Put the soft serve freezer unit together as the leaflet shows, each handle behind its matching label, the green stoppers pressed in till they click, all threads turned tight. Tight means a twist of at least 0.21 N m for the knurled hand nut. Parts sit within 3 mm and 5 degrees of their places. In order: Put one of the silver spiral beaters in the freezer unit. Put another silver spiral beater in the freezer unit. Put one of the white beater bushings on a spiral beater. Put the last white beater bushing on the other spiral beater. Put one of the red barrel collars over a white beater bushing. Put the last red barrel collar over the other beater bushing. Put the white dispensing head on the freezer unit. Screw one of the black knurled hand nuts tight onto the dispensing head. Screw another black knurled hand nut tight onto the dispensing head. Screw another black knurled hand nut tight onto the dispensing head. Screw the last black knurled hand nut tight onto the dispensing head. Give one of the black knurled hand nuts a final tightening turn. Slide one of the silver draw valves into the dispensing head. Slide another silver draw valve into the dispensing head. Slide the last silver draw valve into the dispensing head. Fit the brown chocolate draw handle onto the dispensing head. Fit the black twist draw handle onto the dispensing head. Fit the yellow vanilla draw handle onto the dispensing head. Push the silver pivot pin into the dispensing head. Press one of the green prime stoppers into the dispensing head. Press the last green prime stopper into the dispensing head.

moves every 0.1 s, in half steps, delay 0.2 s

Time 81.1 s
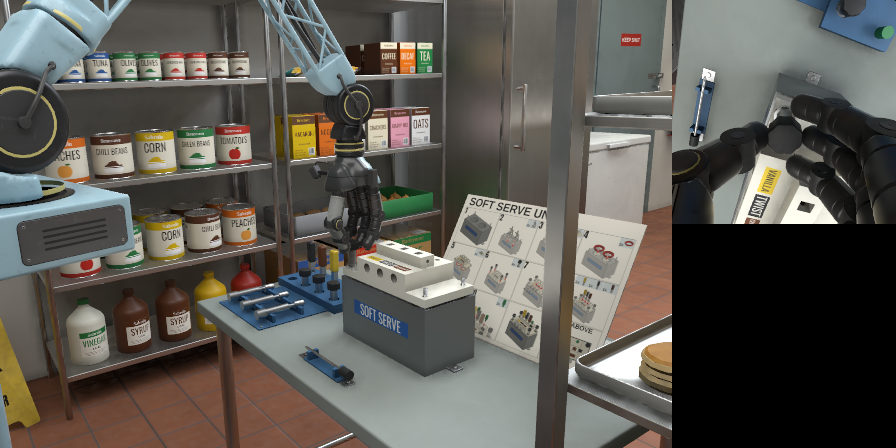C512 R503576548500600500571500570027t500475677i530514676m500526679r470514676e441414518

R502500505498612499500t500512496m500496499
R504500506501612498500m500495499
R505498504501610498500t500512496
R505498504500608500500m500494499
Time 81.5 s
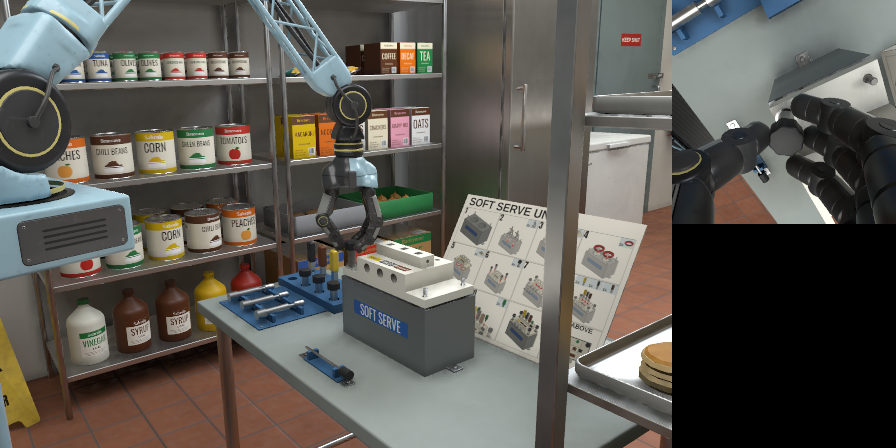C512 R503576549499600499600501499026t500477677i530514676m500526680r470514676e433417527

R505500504500606500500t500512496m500493498e463528550
R506498502500604500500
R506500502500604500500t500512495m500492497
R504500500500604500500m500490497
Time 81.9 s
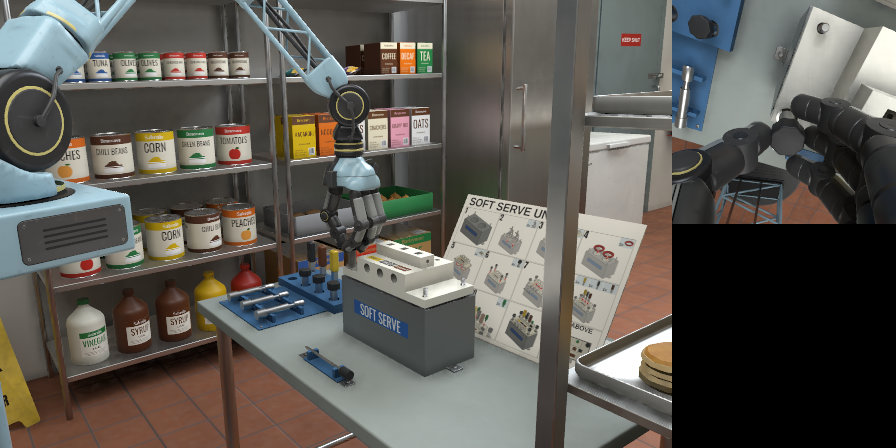C512 R503576549499600500572500431026t500478676i530514676m500527680r470514676e426421536

R504498500498602499500t500512495
R503498499498600499500m500489497
R503498499500598500500m500488497e468534537
R501498498500598500500m500487497
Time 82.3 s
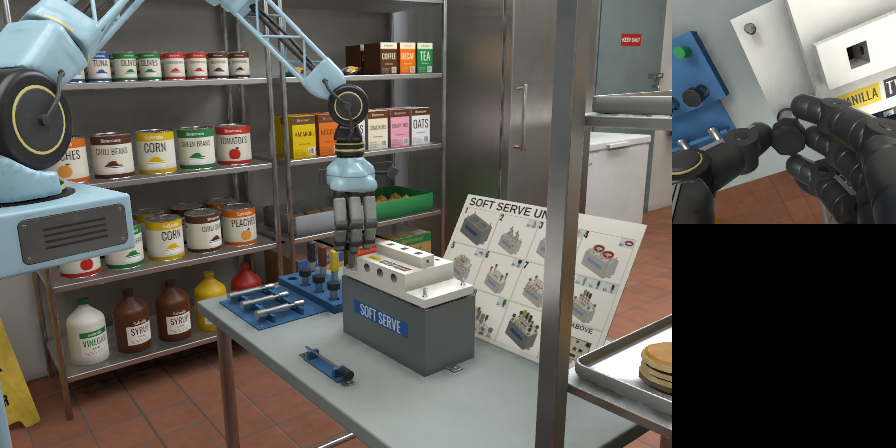C512 R503576549499600500508500400026t500479676i530514676m500528680r470514676e419427544

R501498498500594500500t500510496i500501500m500488497r500501500
R499496497500564500500t500506496i500505500m500491497r500505500
R499494497500524500500t500501497i500510501m500494497r500511501
R498488499500470500500t500500497i500510502m500494496r500511502
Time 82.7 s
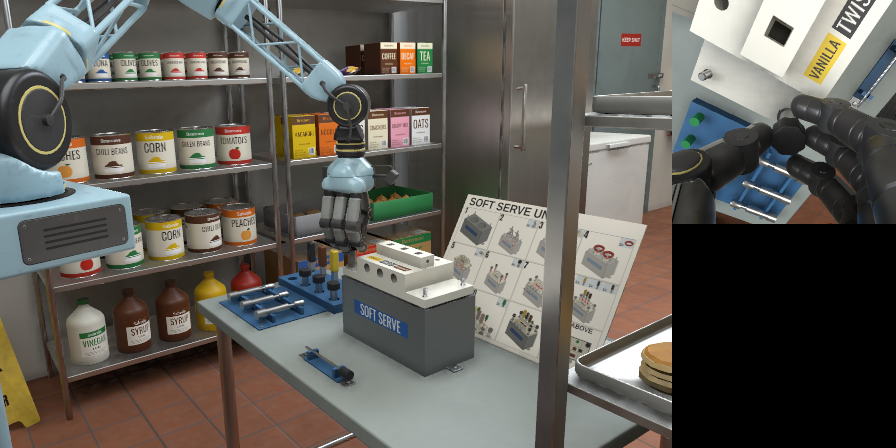C512 R504576549500600500445500417026t500479676i530514676m500528680r470514676e414434551

R498480499500428500500t500500497i500508501m500495496r500508501e510468474
R500482500500406500500t500499498i500505501m500496497r500505501e518462466
R500490500500402500500t500498500e523464464
R502498501500402500500t500495502m500499500e527468463
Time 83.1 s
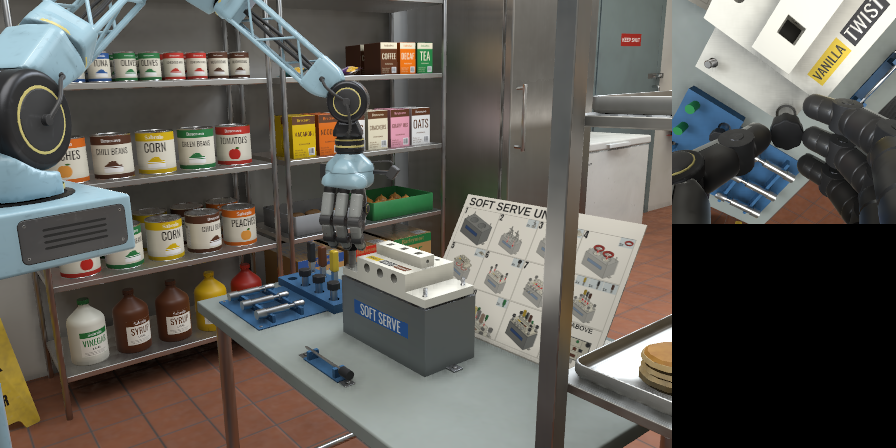C512 R503574549500600500470500405025t500477673i530525677m500525677r470525677e414432549

R500500500502402501500t500495502m500501500
R500498500502400501500t500496502m500502500
R500498500500400500500m500503501
R500500500500398500500t500498501m500503502e528476466
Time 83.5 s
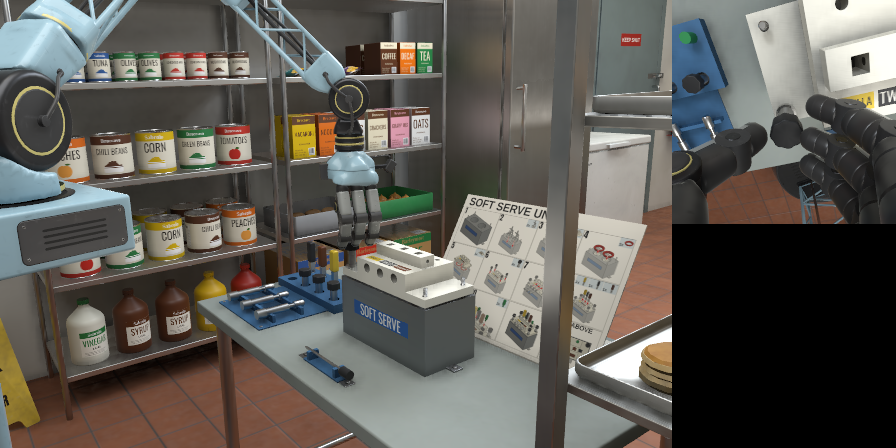C512 R503573549499600500539500408029t500473675i530527678m500525676r470527678e419425542

R500500500500398500500
R501500498502396501500
R501498498502394501500
R501498498500394500500
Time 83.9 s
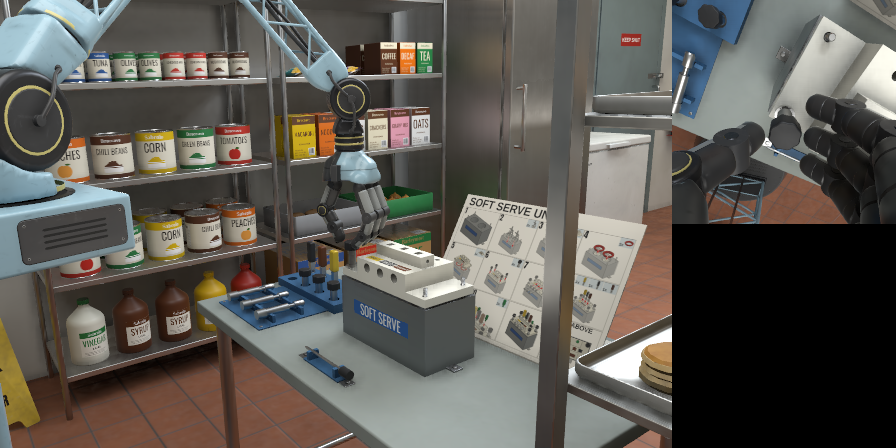C512 R503573549500600499590500457034t500471676i530527678m500528678r470527678e425419534

R499500502500394500500m500499500
R499500502500392500500
R501500498500390500500e533486459
R501498498500390500500
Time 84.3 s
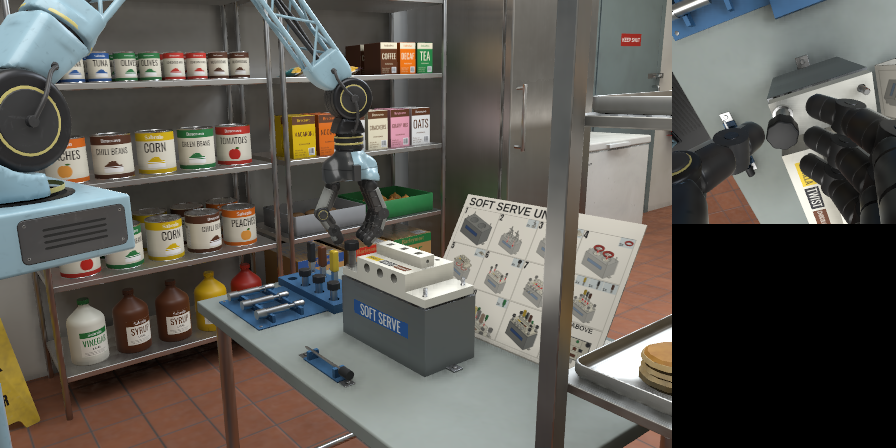C512 R503573549500600499595500532034t500471676i530527678m500528678r470527678e433415525

R498498499500390500500
R500500500502390501500
R501500498502390501500
R501500498500390500500e533496459
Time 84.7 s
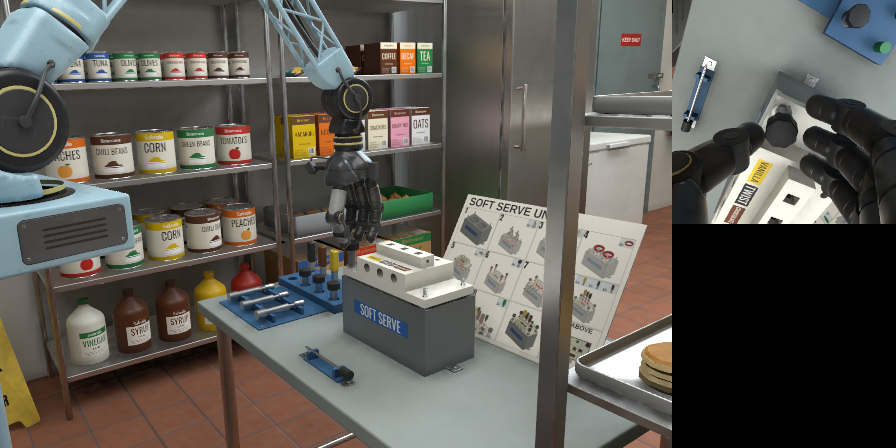C512 R503573549501600499544500590033t500471676i530527678m500527678r470527678e439412516

R500498500500388500500
R500500500500388500500
R503500499500390500500
R501500498500390500500
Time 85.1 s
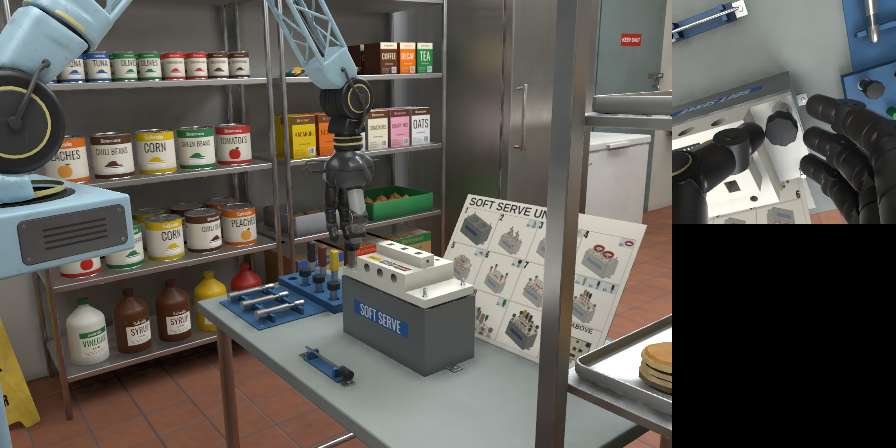C512 R503573549501600500466500594033t500471676i530527678m500527678r470527678e447411507

R500500500500390500500
R500500500499390502500e534506462
R501500498499390502500
R500504500500390500500
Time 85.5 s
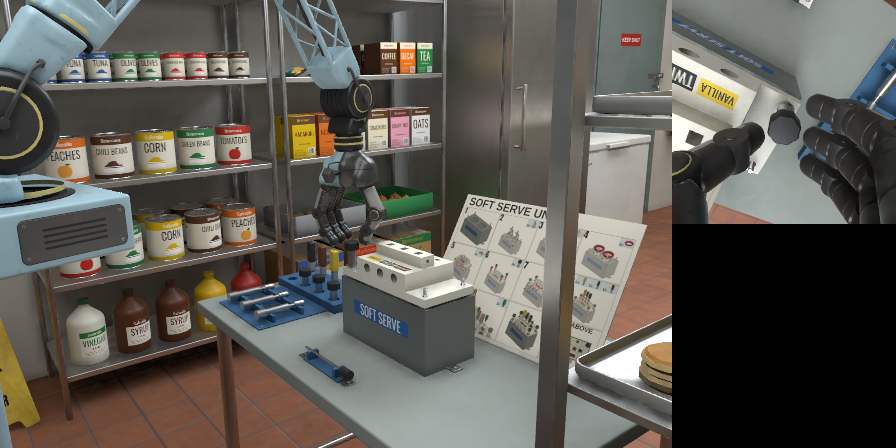C512 R503573549501600500409500542033t500471676i530527678m500527678r470527678e454411498

R500514500500388500500
R500520500500406500500t500502500i500498500m500498500r500498500
R500516500502446501500t500505500i500496500m500496500r500496500
R500508500i500496500m500501500r500496500
